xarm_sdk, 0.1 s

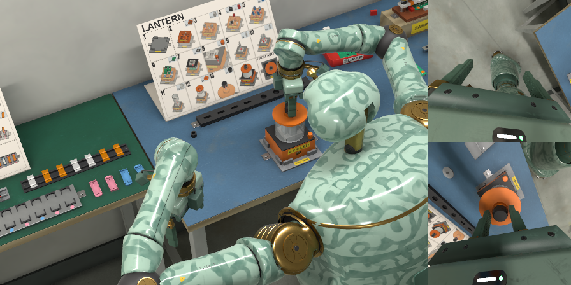R 475 -192 158, 0 1 -100, -79 62 0, 39. L 350 299 217, 0 0 -100, 32 -95 0, 110. Base. Camera -481 890 1471, 54 -46 -71, -69 -72 -7
right.set_servo_cartesian([475.4, -192.1, 158.3, 179.9, 0.4, -128.3])
right.set_gripper_position(303)
left.set_servo_cartesian([350.1, 298.7, 217.1, 179.9, 0.0, 18.9])
left.set_gripper_position(850)
base.move(0.0, 0.0, 0.0)

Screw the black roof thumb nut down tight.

right.set_servo_cartesian([475.1, -192.0, 158.5, 179.9, 0.5, -128.3])
left.set_servo_cartesian([350.0, 298.6, 217.3, 179.8, 0.0, 18.9])
base.move(-0.1, 0.0, 0.0)
